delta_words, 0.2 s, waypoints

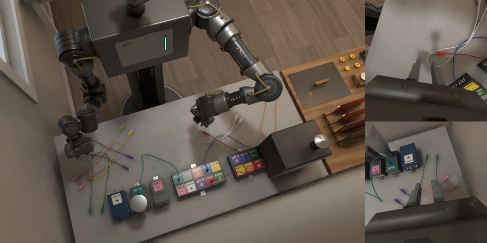R -389 1326 259, 21 76 -61, -95 0 -31, 26. L 116 1388 486, -3 100 2, 68 4 -74, 26. Base. Camera 1489, 2 94 33, 100 -2 0

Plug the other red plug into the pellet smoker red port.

R right 1 L right 15 up 9 near 12 tipaway 2 cw 18 tipleft 8 B500500500
